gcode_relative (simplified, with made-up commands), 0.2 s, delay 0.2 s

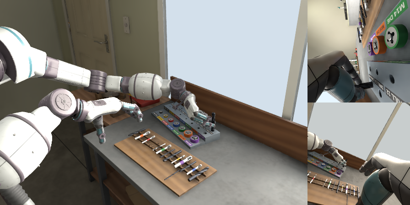R 578 162 282, 12 38 -92, 58 72 37, 119, tips 21 -14 152, 30 130 154, 6 130 154. L 785 639 80, 87 12 -49, -20 97 -11, 2, tips 23 -43 153, 24 -73 154, 9 -56 79. Base. Camera 1068 -556 790, -40 81 -44, 91 42 -5

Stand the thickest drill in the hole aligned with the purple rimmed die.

T2 G91 G1 X-0.4 Y-0.7 Z-0.6 A0.0 B0.0 C0.0 S3.1
T2 M100 (thumb) 0.0 4.1 1.0
T2 M100 (index) -0.5 -5.1 1.0
